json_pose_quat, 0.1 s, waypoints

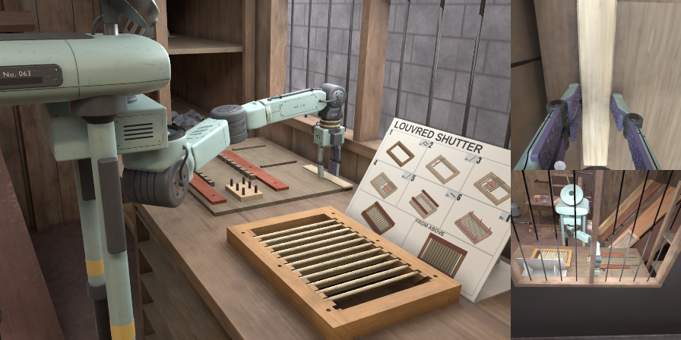R 857 258 31, 0 0 -100, -100 -2 0, 37. Base. Camera -42 -971 541, 44 84 -32, 89 -46 1
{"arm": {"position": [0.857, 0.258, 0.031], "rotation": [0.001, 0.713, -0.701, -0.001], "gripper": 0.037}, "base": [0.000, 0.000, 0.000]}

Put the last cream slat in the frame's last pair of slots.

{"arm": {"position": [0.857, 0.258, 0.032], "rotation": [-0.003, 0.717, -0.697, 0.001], "gripper": 0.000}, "base": [0.000, 0.000, -0.001]}
